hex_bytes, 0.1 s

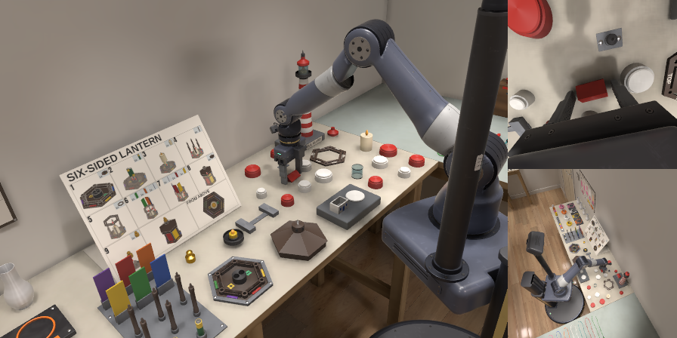R 58 756 1195, 0 100 0, 65 0 76, 69. Base. Camera 772, -4 52 85, 100 8 0

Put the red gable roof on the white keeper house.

7FC7FA80280080080099A800800800
